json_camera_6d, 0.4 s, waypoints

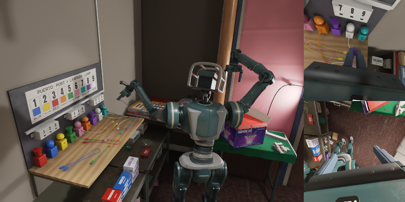R 623 -159 1603, 0 94 35, 100 -1 4, 110. L -282 -23 1773, -68 56 47, 34 -33 88, 12. Base. Camera 827, 0 -94 -35
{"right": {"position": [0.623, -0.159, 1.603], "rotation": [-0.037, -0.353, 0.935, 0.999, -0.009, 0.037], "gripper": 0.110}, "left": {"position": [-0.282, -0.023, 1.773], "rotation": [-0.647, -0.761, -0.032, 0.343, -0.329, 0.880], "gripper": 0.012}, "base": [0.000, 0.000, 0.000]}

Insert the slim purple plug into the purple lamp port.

{"right": {"position": [0.623, -0.159, 1.603], "rotation": [-0.037, -0.353, 0.935, 0.999, -0.010, 0.036], "gripper": 0.110}, "left": {"position": [-0.368, 0.102, 1.761], "rotation": [-0.773, -0.632, 0.055, 0.339, -0.339, 0.878], "gripper": 0.000}, "base": [0.000, 0.000, 0.000]}
